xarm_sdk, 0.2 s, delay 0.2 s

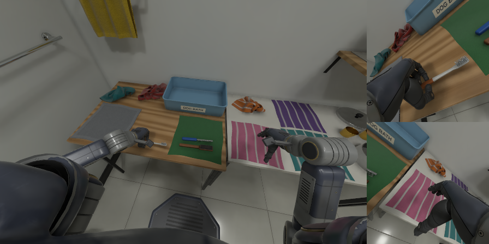R 400 -281 143, 0 0 -100, 100 -2 0, 96, tips 15 -12 123, 21 106 124, 4 106 125, -13 107 122, -28 104 102. L 385 267 32, 0 0 -100, -100 -4 0, 2, tips 18 -34 106, 19 -58 108, 6 -45 65, -10 -42 57, -22 -41 52. Base. Head 10 52. Camera 106 14 618, 61 11 -79, 17 -98 0
right.set_servo_cartesian([400.0, -281.0, 143.3, 179.8, 0.0, 88.8])
right.set_gripper_position(850)
right.move_thumb(14.9, -12.0, 123.1)
right.move_index(21.1, 105.7, 124.2)
right.move_middle(3.9, 106.3, 125.3)
right.move_ring(-12.5, 106.7, 121.6)
right.move_little(-28.1, 104.4, 102.2)
left.set_servo_cartesian([385.2, 266.6, 32.1, 179.9, -0.1, -87.9])
left.set_gripper_position(19)
left.move_thumb(17.5, -34.3, 106.3)
left.move_index(18.6, -57.9, 107.9)
left.move_middle(6.4, -45.0, 64.7)
left.move_ring(-9.9, -41.6, 57.4)
left.move_little(-21.7, -41.3, 51.9)
base.move(0.0, 0.0, 0.0)
head.move(10.1, 51.9)

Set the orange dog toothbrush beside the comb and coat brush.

right.set_servo_cartesian([399.9, -281.0, 143.1, 179.8, 0.0, 88.8])
left.set_servo_cartesian([399.1, 214.9, 33.4, 179.8, -0.1, -87.1])
left.set_gripper_position(0)
left.move_thumb(18.1, -38.0, 105.0)
left.move_index(19.3, -53.8, 105.8)
left.move_middle(6.4, -44.5, 65.1)
left.move_ring(-10.2, -41.5, 57.7)
left.move_little(-21.3, -41.3, 51.7)
base.move(0.0, 0.1, 0.0)
head.move(10.2, 51.8)
